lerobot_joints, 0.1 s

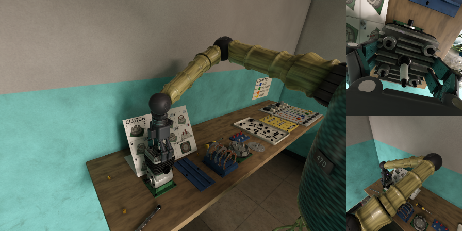R joints 106 50 55 118 89 66 15, 640 -219 188, 0 0 -100, -77 64 0, 100. Torso joints 810. Base. Camera 453 347 642, 21 -89 -41, -97 -24 4
{"j1.pos": 106.1, "j2.pos": 49.7, "j3.pos": 55.4, "j4.pos": 117.6, "j5.pos": 89.2, "j6.pos": 65.7, "j7.pos": 14.5, "grip.pos": 89, "t1.pos": 810.2, "forward.pos": 0.0, "left.pos": 0.0, "turn_left.pos": 0.0}

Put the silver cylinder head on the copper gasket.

{"j1.pos": 106.1, "j2.pos": 49.8, "j3.pos": 55.4, "j4.pos": 117.8, "j5.pos": 88.7, "j6.pos": 65.5, "j7.pos": 14.6, "grip.pos": 100, "t1.pos": 810.4, "forward.pos": -0.1, "left.pos": 0.0, "turn_left.pos": 0.0}
